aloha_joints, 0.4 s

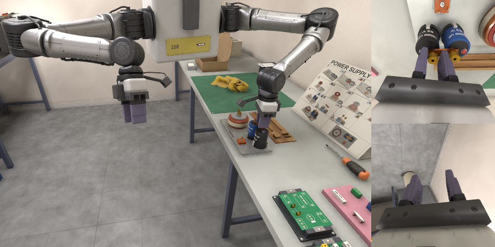R joints 94 68 -97 124 -114 78 -43, 485 -329 1110, 40 -8 -91, 90 24 37, 46. L joints 93 37 -120 114 -99 64 -36, 445 160 962, 0 0 -100, -91 41 0, 23. Torso joints 504. Base. Camera 1048 -411 1429, -79 33 -52, 38 92 0
[1.630, 0.639, -2.092, 1.983, -1.734, 1.110, -0.622, 0.24, 1.644, 1.180, -1.701, 2.171, -1.981, 1.359, -0.752, 0.49, 0.504, 0.000, 0.000, 0.000]

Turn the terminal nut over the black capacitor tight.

[1.585, 0.657, -2.031, 1.981, -1.751, 1.157, 0.339, 0.24, 1.644, 1.180, -1.701, 2.170, -1.981, 1.359, -0.752, 0.49, 0.504, 0.000, 0.000, 0.000]
